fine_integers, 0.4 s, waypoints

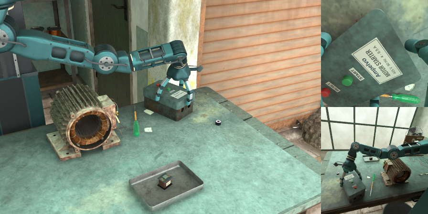R 159 620 933, -6 0 -100, 71 -70 -4, 133, tips 0 -81 152, 53 30 153, -72 42 153. Camera 1283 -87 1626, -76 43 -49, 48 88 2
15938,61976,93272,-28758,-12033,821,13298,0,-8053,15231,5267,3041,15282,-7190,4151,15297

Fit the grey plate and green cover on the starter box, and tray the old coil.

15947,61993,94692,-28768,-12041,821,14780,0,-8651,15227,7130,4085,15292,-7296,4154,15296
